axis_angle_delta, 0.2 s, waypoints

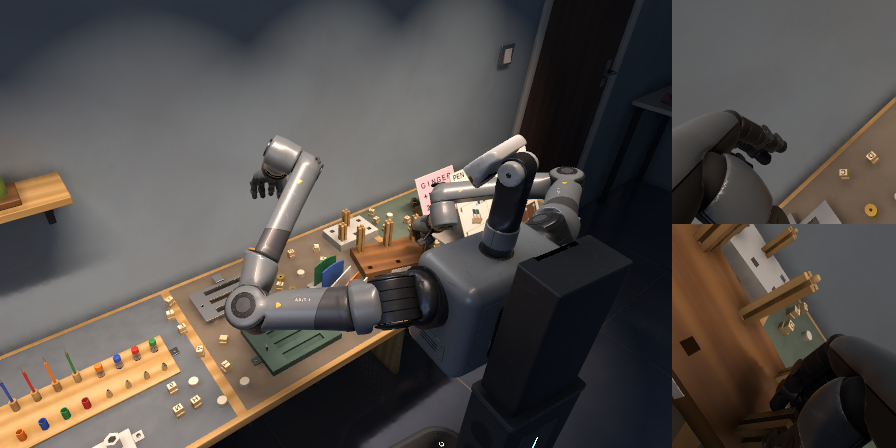R 482 -213 86, 2 -35 -94, 100 3 1, 15, tips 17 30 123, 25 63 124, 6 60 125, -14 43 57. L 564 269 334, 0 0 -100, -100 0 0, 96, tips 17 13 122, 29 -106 123, 6 -107 125, -18 -107 121. Base. Camera -445 654 1012, 71 -41 -57, -48 -88 2

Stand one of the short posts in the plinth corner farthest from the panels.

right position: 0.0 0.0 -0.1; rotation: 0.23 0.97 0.03 0.2; gripper: 0.2; thumb: 0.0 0.1 0.0; index: 0.0 0.0 0.0; middle: 0.0 0.0 0.0; ring: 0.0 0.0 0.0
left position: 0.1 0.0 0.0
base: 0.0 0.0 0.0
